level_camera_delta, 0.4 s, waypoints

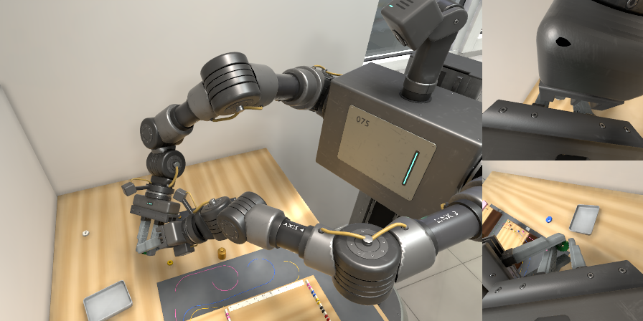R -223 668 474, -20 68 -71, -88 19 43, 24. L -217 665 475, -85 52 1, 43 70 57, 34. Base. Camera 790, 0 64 77, 100 0 0

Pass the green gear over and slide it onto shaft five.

R502500507503497501476 L551480484500500500520 B500500500
